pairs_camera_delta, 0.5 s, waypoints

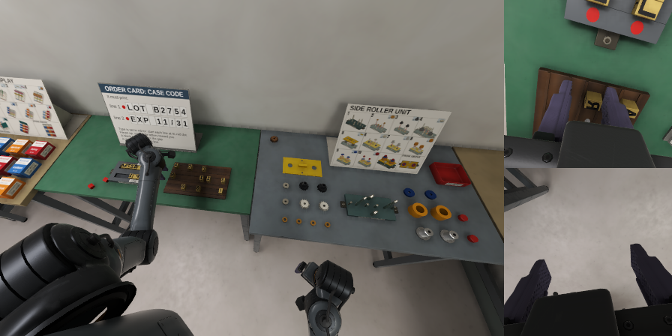R 201 384 638, 0 52 85, 74 57 -35, 94. L -408 24 856, 0 52 85, 5 -85 52, 37. Base. Head 42 59. Camera 1666, 0 -52 -85

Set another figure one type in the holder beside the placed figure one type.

R: position x=+0 y=+0 z=+0 rotation rx=+0.1 ry=+0.0 rz=+0.0 | L: position x=+162 y=+5 z=+0 rotation rx=+0.0 ry=-1.9 rz=-3.5 | base forward=+0 left=+0 turn_left=+0.0 | head pan=-0.2 tilt=+0.0
